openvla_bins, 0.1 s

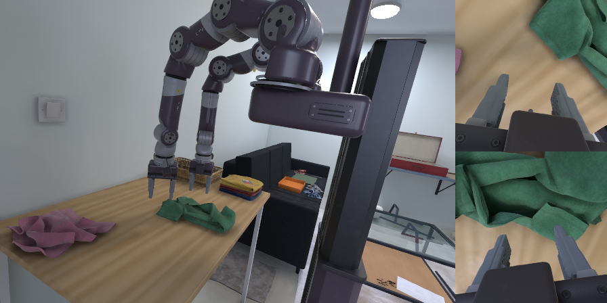R -122 160 943, -14 97 19, -98 -15 8, 60. L -238 153 784, -17 93 33, 97 9 23, 59. Base. Camera 463, 14 -97 -19

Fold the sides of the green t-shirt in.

123 129 128 128 126 128 163 124 128 129 128 124 126 152 128 128 128
